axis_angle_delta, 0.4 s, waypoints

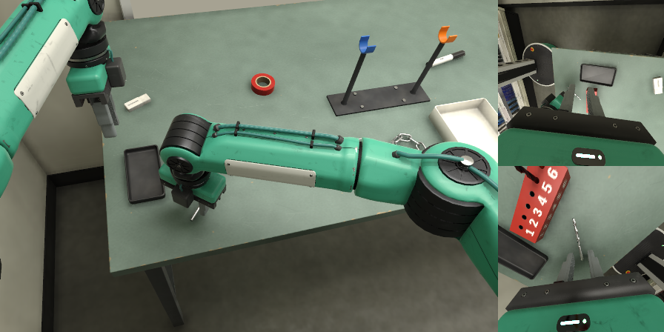R 657 121 36, 1 -1 -100, -65 -76 0, 26. L 756 243 197, -27 -3 -96, 96 -11 -26, 24. Camera 303 147 715, 52 -19 -83, -25 -97 6

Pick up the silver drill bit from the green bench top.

right position: 0.0 0.1 -2.5; rotation: -0.08 0.09 0.99 1.5
left position: -0.1 0.0 0.0
